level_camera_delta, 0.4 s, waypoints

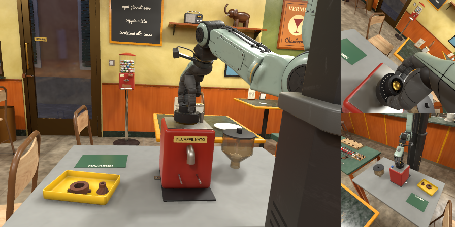R 67 139 794, 0 100 0, -20 0 98, 60, tips 19 16 149, 31 96 150, 8 95 150, -14 51 73. Camera 418, 1 21 98, 100 -5 0

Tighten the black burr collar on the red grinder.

R501500500500442500499t500501500i501500500m500500500r500498506
